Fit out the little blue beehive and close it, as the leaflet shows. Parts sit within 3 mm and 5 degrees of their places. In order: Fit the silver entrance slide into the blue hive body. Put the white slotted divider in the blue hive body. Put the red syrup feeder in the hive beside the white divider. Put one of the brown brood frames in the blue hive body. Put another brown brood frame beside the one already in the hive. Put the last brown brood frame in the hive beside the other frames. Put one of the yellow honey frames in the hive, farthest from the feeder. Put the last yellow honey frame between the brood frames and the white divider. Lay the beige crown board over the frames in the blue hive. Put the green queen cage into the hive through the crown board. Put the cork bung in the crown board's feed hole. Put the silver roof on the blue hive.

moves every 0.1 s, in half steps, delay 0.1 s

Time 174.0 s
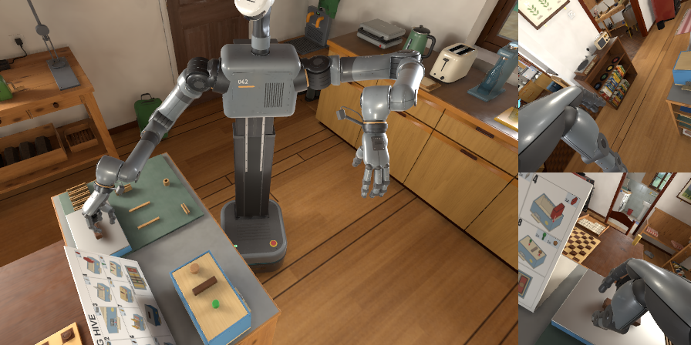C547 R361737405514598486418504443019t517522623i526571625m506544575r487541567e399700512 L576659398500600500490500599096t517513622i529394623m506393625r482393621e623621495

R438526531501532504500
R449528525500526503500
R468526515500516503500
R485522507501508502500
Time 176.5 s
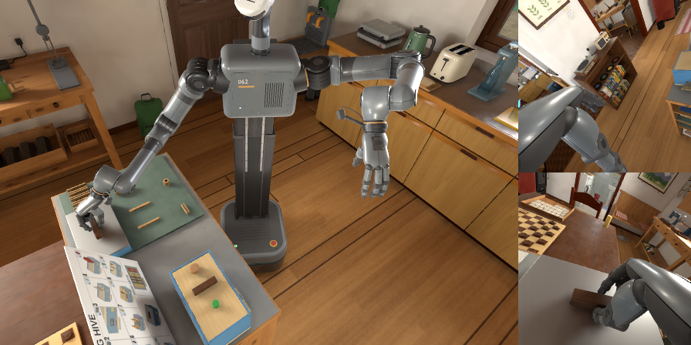C547 R345752414506598483405501468009t517528624i525563626m506544575r487541567e404703512 L576659398500600500490500599096t517513622i529394623m506393625r482393621e623621495

Rt500499500i500497499
Rt500507498i499490497m500500499r500500499
Rt501515496i498483495m500500497r500500497
Rt502521494i498479492
R501492502m500500497r500500497
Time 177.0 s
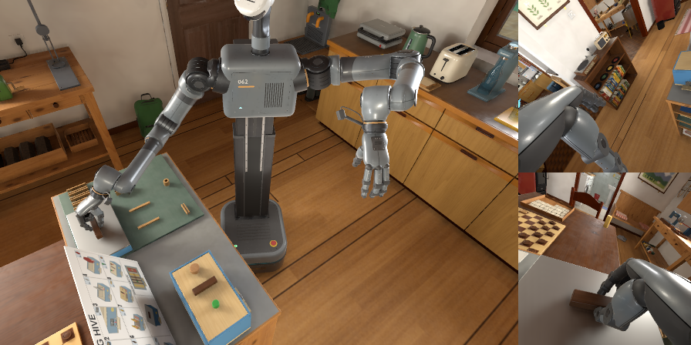C547 R345752413506598483405501468007t516529623i525561625m506544573r487541565e404703512 L576659398500600500490500599096t517513622i529394623m506393625r482393621e623621495

R501478502i498480492m500500497r500500497e491494507
R509456505t504521493m500500497r500500497e490492516
R524434517m500500497r500500497e495492527
R541418529e501494537
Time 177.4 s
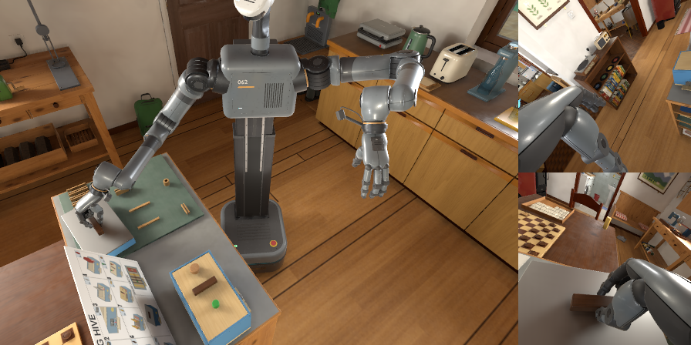C547 R347744415506598483405500469006t513530623i525560625m506544569r487541561e402702515 L575659397500600501490500599096t517513622i529394623m506393625r482393621e623621495

R556414540t507520493m500500497r500501497e506496546
R566418542
R568424535t507520494i498479491m500500497r500501498
R570436514502498499500
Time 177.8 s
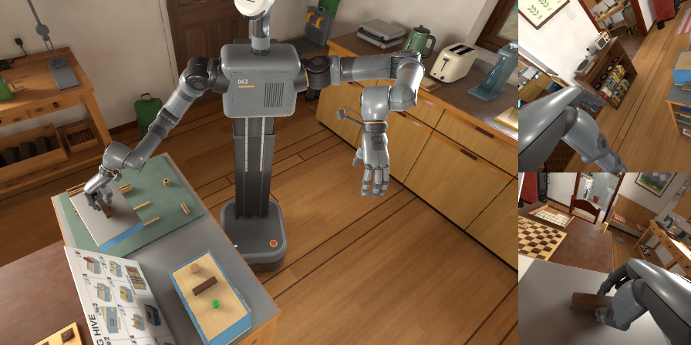C547 R361726423506598482405500469006t515530623i525560625m506544565r487542558e405702524 L576659398500600500490500599096t517513622i529394623m506393625r482393621e623621495

R579452484
R583466457m500501499r500501499
R587472442e499510437
R587474436e499508427
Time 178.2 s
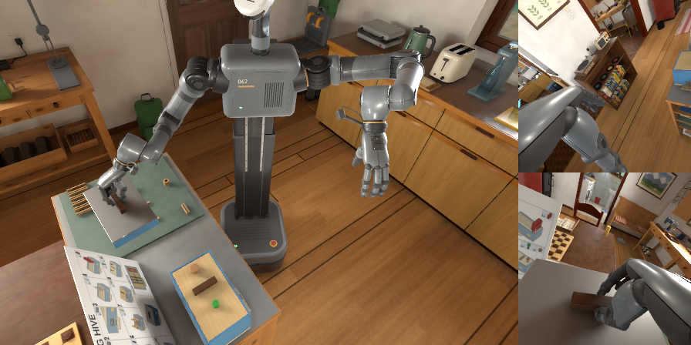C547 R376719417506598483405500468006t515529623i525560625m506545564r486542557e406703520 L576659398500600500490500599096t517513622i529394623m506393625r482393621e623621495

R589474438e507508421
R589472438e513506416
R589472438e516504414
R587474439e523502413
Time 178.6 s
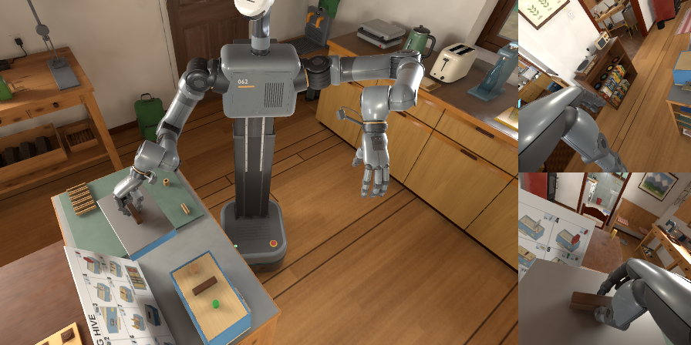C547 R396713403506598483405500468007t515529623i525560625m506545564r486543556e407705503 L576659398500600500490500599096t517513622i529394623m506393625r482393621e623621495

R586474438502500499500e529498414
R587474437t507521493e533492413
R587474437e539488416
R586478438499500498500e542486421
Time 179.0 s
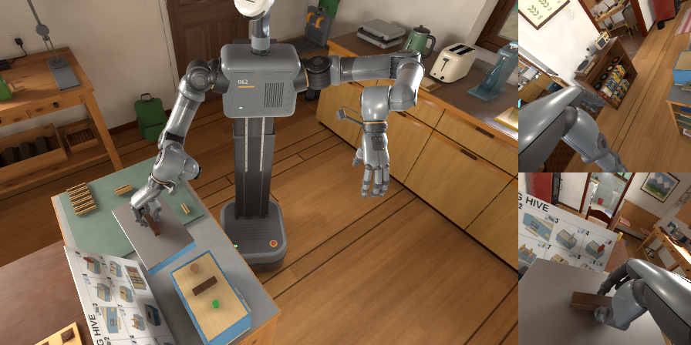C547 R417708387506598484405501468007t516529623i525560625m506545564r486543556e415704479 L576659397500600500490500599096t517513622i529394623m506393625r482393621e623621495

R585486436
R582494433
R581504429
R579510425
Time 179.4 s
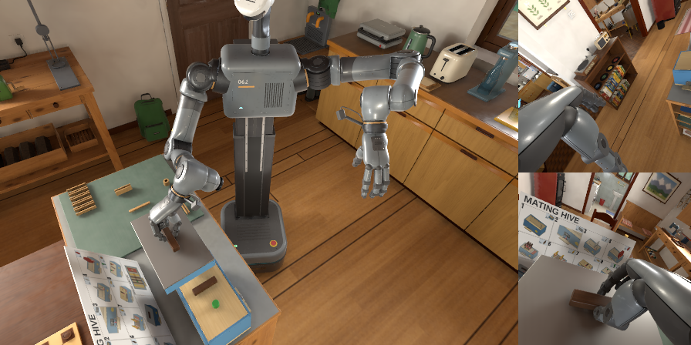C547 R436707372507598484405501468007t517529623i525560625m506545564r486543556e426699463 L576659397500600500490500599096t517513622i529394623m506393625r482393621e623621495

R579512425499500498500
R577512427
R577512427
R571516432e555450450
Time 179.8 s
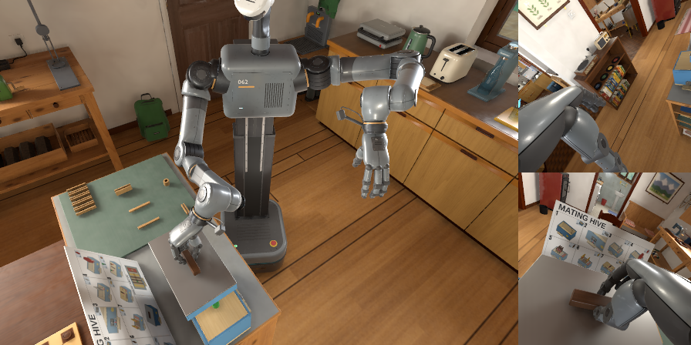C547 R453710355507598484405502468007t517529623i525560625m506545564r486543556e440691450 L576659397500600500490500599096t517513622i529394623m506393625r482393621e623621495

R560520443
R540524461
R521524481
R506516495499500498500
